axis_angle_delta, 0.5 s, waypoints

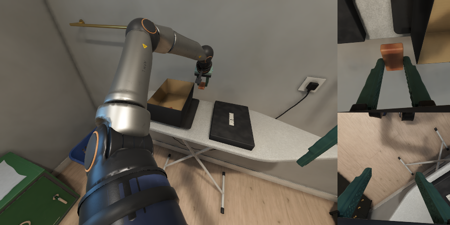R 346 36 1193, 0 0 -100, 0 100 0, 80. L 531 600 1057, 39 37 -84, -70 71 -2, 34. Camera 76 77 1402, 32 69 -64, 91 -42 0

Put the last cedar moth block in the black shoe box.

right position: 0.0 0.0 0.0; rotation: -0.59 -0.77 -0.24 0.1
left position: -7.4 8.2 0.2; rotation: -0.33 0.18 0.93 1.2; gripper: 2.7
